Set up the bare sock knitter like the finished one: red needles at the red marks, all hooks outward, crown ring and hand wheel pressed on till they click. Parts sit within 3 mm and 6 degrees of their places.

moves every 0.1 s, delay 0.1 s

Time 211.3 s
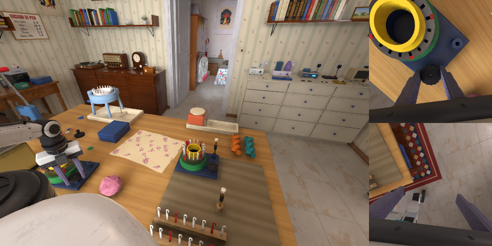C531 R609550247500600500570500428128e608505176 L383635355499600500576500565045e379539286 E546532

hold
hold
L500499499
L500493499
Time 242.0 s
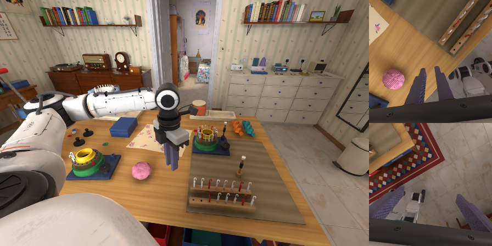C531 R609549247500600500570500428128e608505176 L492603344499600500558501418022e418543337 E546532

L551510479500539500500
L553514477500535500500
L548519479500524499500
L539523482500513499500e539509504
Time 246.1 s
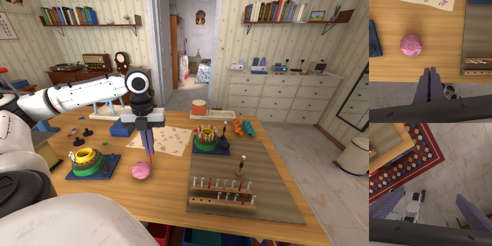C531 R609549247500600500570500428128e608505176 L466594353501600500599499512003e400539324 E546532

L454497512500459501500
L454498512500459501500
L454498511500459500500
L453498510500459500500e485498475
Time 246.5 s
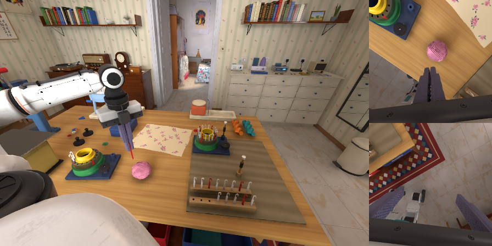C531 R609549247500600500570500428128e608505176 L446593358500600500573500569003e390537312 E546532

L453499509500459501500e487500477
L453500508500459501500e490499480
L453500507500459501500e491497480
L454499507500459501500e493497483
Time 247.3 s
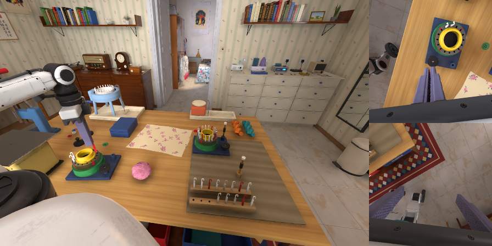C531 R609549248500600500570500428128e608505176 L404593365500600500456500590003e382536295 E546532

L447510504500464500500
L446517503500470501500
L458526502501481501500
L475532501501492501500e499508499
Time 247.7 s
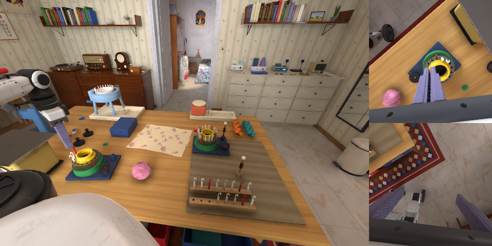C531 R609549247500600500570500428128e608505176 L381599366501600499418501557003e381535292 E546532

L489530501e499511499
L497522501e500506501
L501512500e500500500
Le500500500
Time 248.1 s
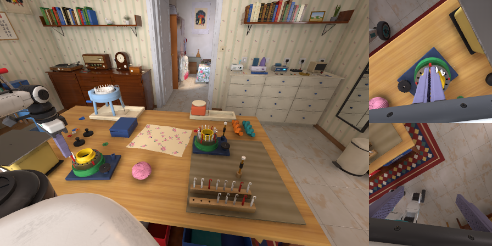C531 R609549247500600500570500428128e608505176 L377610366500600500416500554003e381537291 E546532

hold
hold
hold
L500501500
L500502500
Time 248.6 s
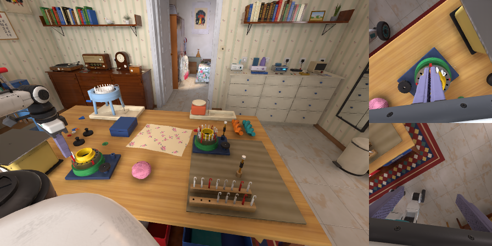C531 R609548247500600500570500428128e607505176 L377610366500600500416500554003e381537291 E546532

L500504500
L500505500
L500505500
L500506500
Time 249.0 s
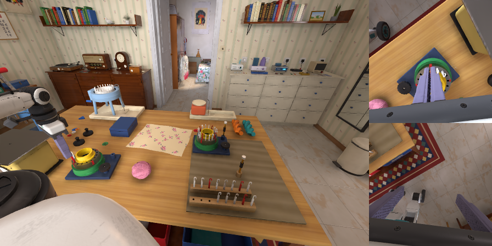C531 R609548247500600500570500428128e607505176 L377611366500600500416500554003e381537291 E546532

L500506500
L500506500
L500505500
L500505500
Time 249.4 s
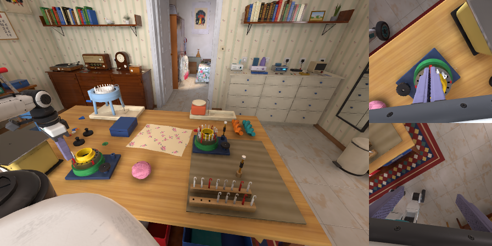C531 R609548247500600500570500428128e607505176 L377613366500600500416500554003e381538292 E546532

L500506500
L500506500
L500505500
L500505500
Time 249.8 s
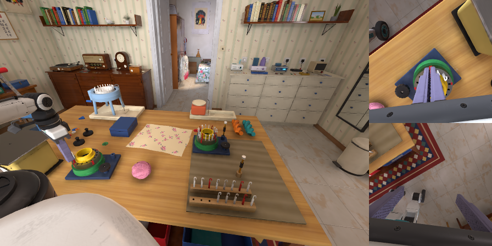C531 R609548247500600500570500428128e607505176 L377616366500600500416500554003e381538292 E546532

L500506500
L500506500
L500505500
L500505500
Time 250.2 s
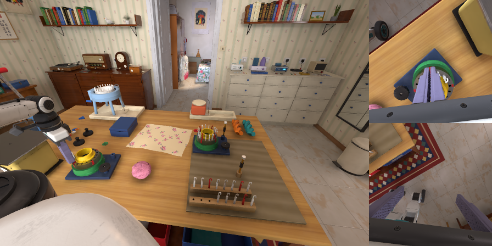C531 R609548247500600500570500428128e607505176 L377619366500600500416500554003e381538292 E546532

L500506500
L500504500
hold
L500500500
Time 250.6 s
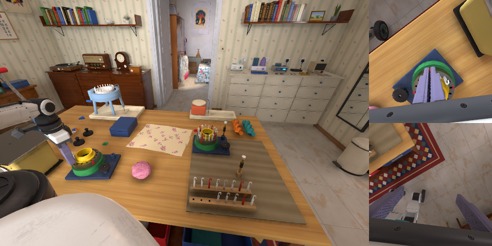C531 R609548247500600500570500428128e607505176 L377621366500600500416500554003e381539292 E546532

hold
L500500500500500500510
L500500500500500500505
hold
L500496500
L499489500
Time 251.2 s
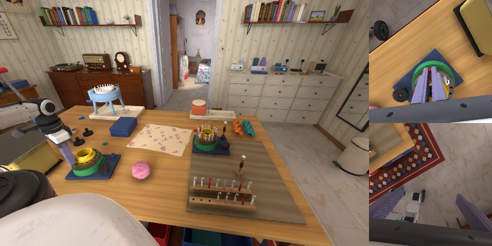C531 R609548247500600500570500428128e607505176 L377621366500600500416500554006e381539292 E546532

L500480500
L500473500e499498497
L507473500500501500500
L519477499500504500516
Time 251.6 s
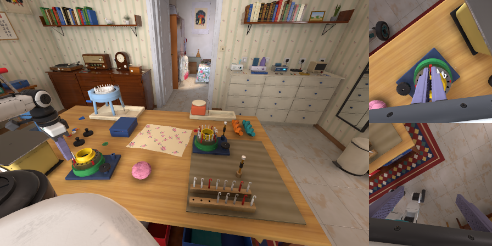C531 R609549248500600500570500428128e608505176 L377612366500600500416500554006e381538291 E546532

L531482498499514500500
L541486497499527500500
L542491497500536500500
L536495497500540500500
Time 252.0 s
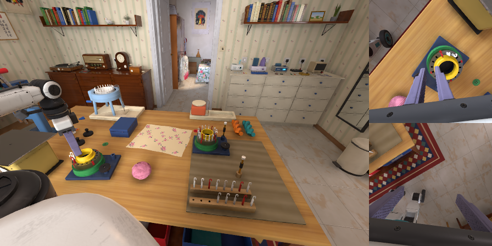C531 R609549247500600500570500428128e608505176 L392604365500600500435500576022e380536291 E546532

L530496497499541499500e501504504
L528497497499541499500
L527498498500541500500
L526498497500541500500
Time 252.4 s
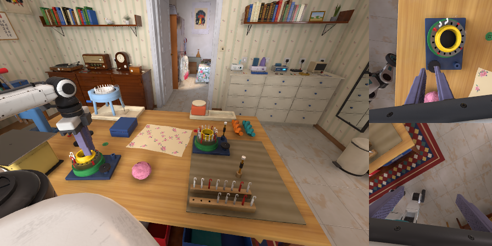C531 R609549247500600500570500428128e608505176 L405603364500600500492500600022e381537293 E546532

L527498496500541499500
L527499496499541499500e503504509
L526499497499541500500
L526499497500541500500
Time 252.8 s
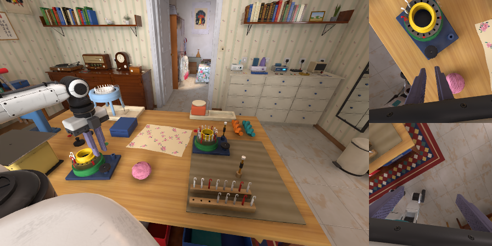C531 R609549247500600500570500428128e608505176 L417602362500600500553500585022e382537296 E546532

L527499496500541500500
L526499495500541500500
L526499496500541500500e505505512
L526499496500541499500
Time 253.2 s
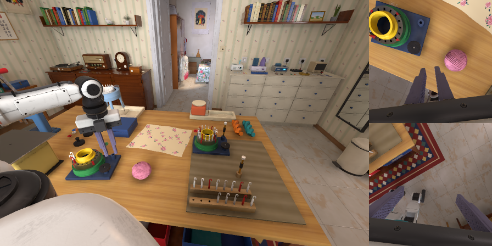C531 R609549247500600500570500428128e608505176 L429602360499600500593500538022e384537300 E546532

L527499495499541499500
L526500495499541500500
L526500495500541500500
L526500495500541500500
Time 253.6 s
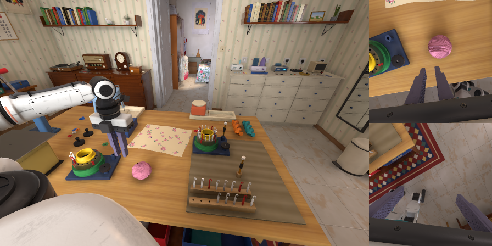C531 R609549247500600500570500428128e608505176 L440601359500600500597500476022e386538306 E546532

L526500494500541500500e509503515
L526500494500541500500e509505515
L526499495500541500500
L526500495500542500500
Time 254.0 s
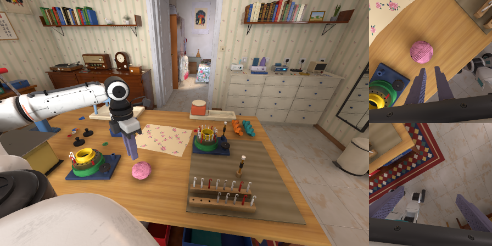C531 R609549247500600500570500428128e608505176 L451601356500600500570500428022e390539312 E546532

L526500494500541499500
L526500494500541499500
L526500493500541500500
L526501493500541500500
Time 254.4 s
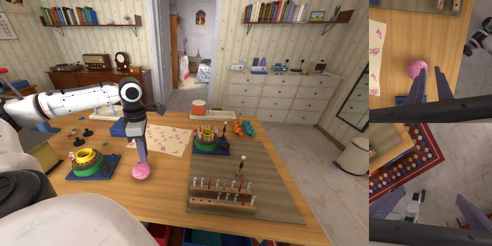C531 R609549247500600500570500428128e608505176 L464601353500600500506500400022e396539319 E546532

L526501493500541500500
L526500493500541500500
L526500493500541500500
L525501493500541500500
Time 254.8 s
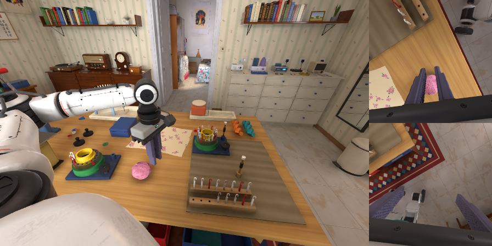C531 R609549247500600500570500428128e608505176 L475601350500600500446500416022e403540327 E546532

L525501493500541500500
L526501492500541499500
L526501492500541499500e520500514
L525502492500541500500e521499514
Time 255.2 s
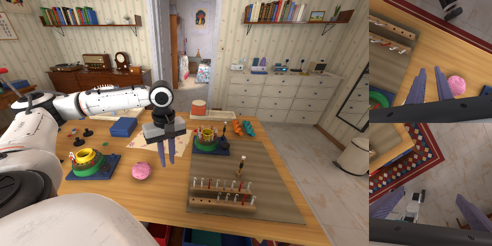C531 R609549247500600500570500428128e608505176 L486602347500600500407500464022e412542333 E546532

L526502492500541500500e523499514
L526502492500541500500
L525502492500541500500
L524503491500541500500
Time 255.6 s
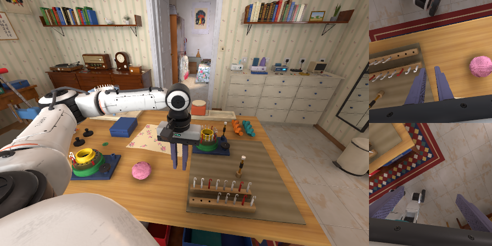C531 R609549247500600500570500428128e608505176 L498603343500600500403500526022e422542339 E546532

L525503491500541499500
L525503491499541499500
L525504491500541500500
L526505490500542500500e526499507
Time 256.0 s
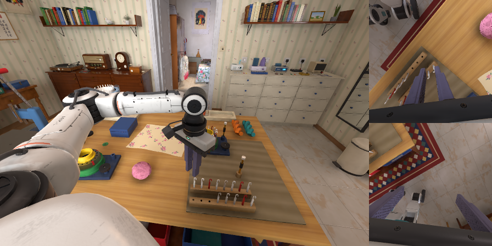C531 R609549247500600500570500428128e608505176 L509604339500600500437500578022e433543343 E546532

L530506488500541500500
L535508486500540500500
L538515485500534499500
L538521485500523499500
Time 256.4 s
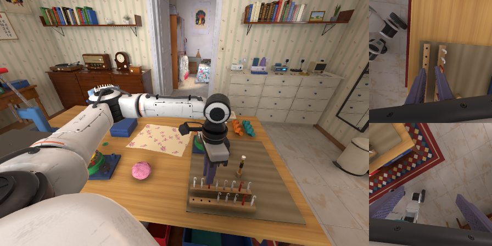C531 R609549247500600500570500428128e608505176 L523607334499600500494500600022e447544346 E546532

L529522487500512499500
L516520493
L506514498
L501506499500500500500
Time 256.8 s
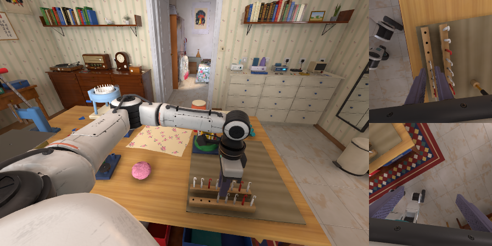C531 R609549247500600500570500428128e607505176 L533617329500600500510500600022e460548346 E546532

hold
hold
L500501501
L500511500
L500521500
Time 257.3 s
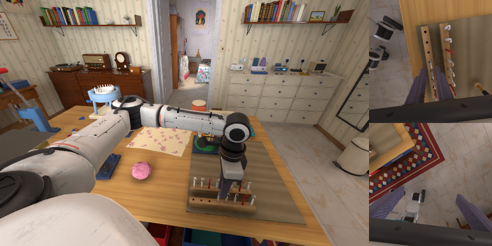C531 R609549247500600500570500428128e608505176 L533617329500600500510500599022e460549346 E546532

L500525499
L500522500
L500513500
hold
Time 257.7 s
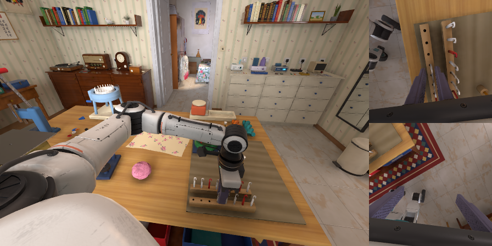C531 R609549247500600500570500428128e608505176 L533627329499600500510500600022e461553345 E546532

hold
L500500500500500500478
hold
hold
hold
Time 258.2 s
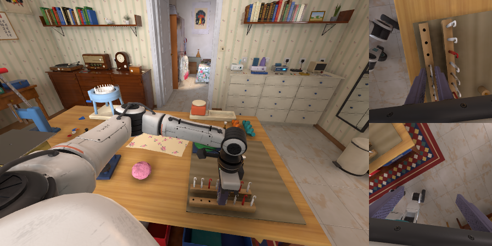C531 R609549247500600500570500428128e608505176 L533628329500600500510500600022e461554345 E546532

hold
hold
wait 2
L500489500
L499478501
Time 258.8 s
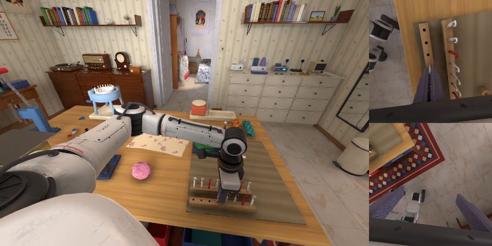C531 R609549247500600500570500428128e608505176 L533628329500600500510500600003e461554345 E546532

L496467502500499500500e494482503
L491461503500497500500
L480461508500489500500
L467465514500479500500
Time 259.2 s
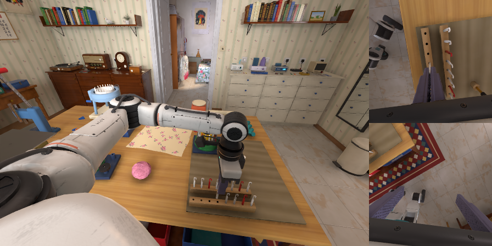C531 R609549247500600500570500428128e607505176 L532615330500600500508500600003e458547346 E546532

L460472517499469500500
L458479517499462501500
L458485516500459501500
L459488515500459501500
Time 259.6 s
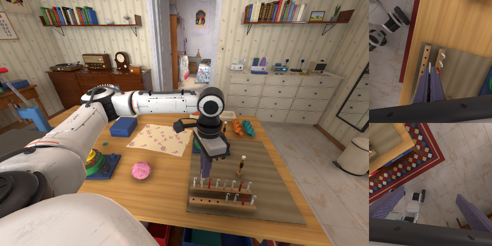C531 R609549247500600500570500428128e608505176 L515602337501600500464500593003e441542345 E546532

L459490515500458501500
L459492515500458500500e461495486
L459493514500458500500e461495481
L458494513500458501500e464496480
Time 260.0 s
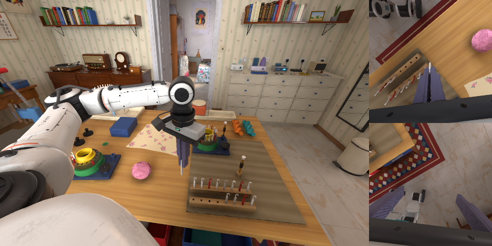C531 R609549247500600500570500428128e608505176 L497597343501600500416500554003e422541339 E546532

L458495513499459501500
L458495513499459501500
L457496512500458501500
L457496511501458500500
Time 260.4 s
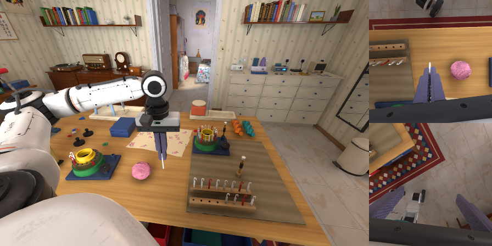C531 R609549247500600500570500428128e608505176 L479595349500600499400500493003e407540330 E546532

L457497511500458500500
L457498511500459501500
L457498510500459501500e480501476
L457498509500458501500e481503475
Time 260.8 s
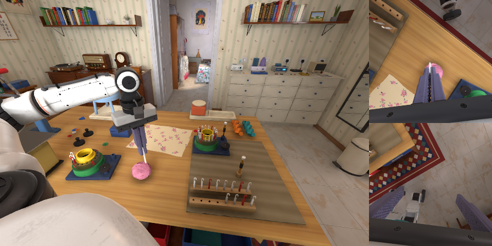C531 R609549247500600500570500428128e608505176 L462594353501600500420501440003e395539318 E546532

L457498509500458500500e484502476
L457499509500459500500e486501477
L456499508500459501500
L456499507500458501500
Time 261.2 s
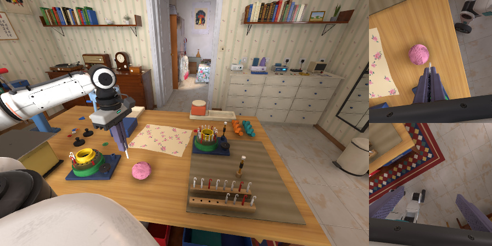C531 R609549247500600500570500428128e608505176 L440593358501600500479500402003e387540307 E546532

L456499507500458501500
L456500507500459500500e492501482
L456500506500459500500e493503483
L456500505500459501500
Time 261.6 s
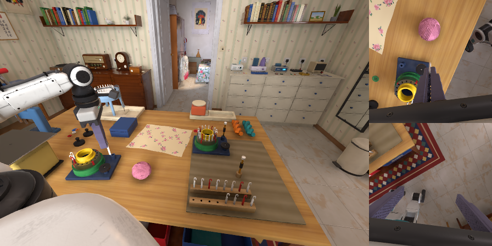C531 R609549247500600500570500428128e608505176 L421593361501600500542499409003e383539298 E546532

L455502504500458501500
L454504504500459501500
L449509504500463501500
L447516504500469501500e497504491
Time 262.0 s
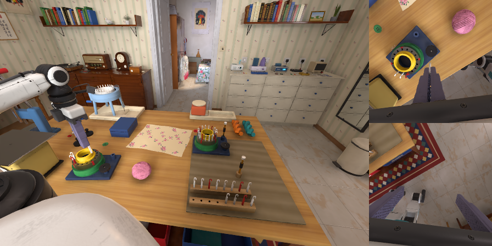C531 R609549247500600500570500428128e608505176 L401594363501600500588499452003e381539292 E546532

L458526503501480500500
L474533501501491501500
L488530501
L497522501
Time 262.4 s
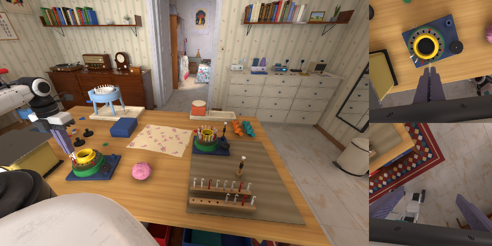C531 R609550248500600500570500428128e608505176 L383605364501600500598499483003e380541289 E546532

L501512500500500500500
hold
hold
hold
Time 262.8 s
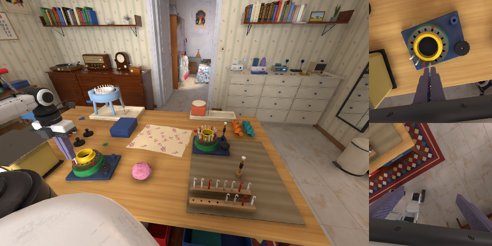C531 R609550247500600500570500428128e608505176 L382611364500600500599500483003e380542289 E546532

L500500500
L500501500
L500502500
L500504500
L500505500
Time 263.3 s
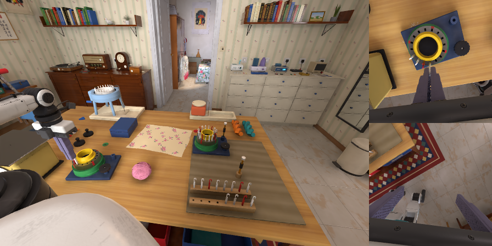C531 R609550247500600500570500428128e608505176 L382611364500600500599500483003e380542289 E546532

L500506500
L500506500
L500506500
L500505500
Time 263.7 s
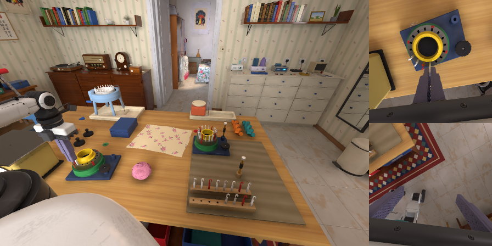C531 R609550247500600500570500428128e608505176 L382614364500600500599500483003e380543289 E546532

L500505500
L500506500
L500506500
L500505500
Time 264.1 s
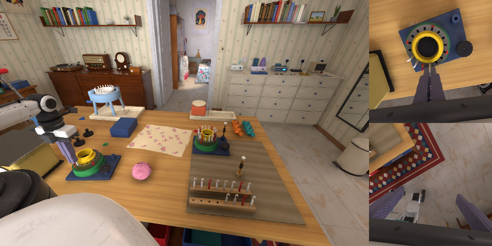C531 R609550247500600500570500428128e608505176 L382617364500600500599500483003e380543289 E546532

L500505500
L500506500
L500506500
L500505500
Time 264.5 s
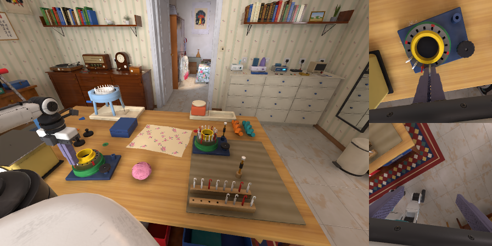C531 R609550247500600500570500428128e608505176 L382619364500600500599500483003e380543289 E546532

L501505500
L501506500
L500506501
L500504501
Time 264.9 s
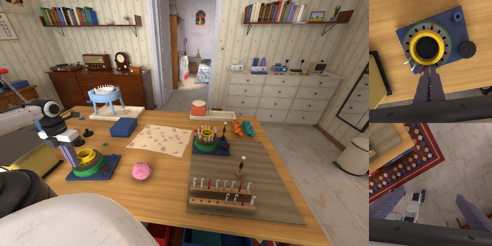C531 R609550247500600500570500428128e608505176 L382622364500600500599500483003e380544290 E546532

hold
hold
hold
L500500500500500500510
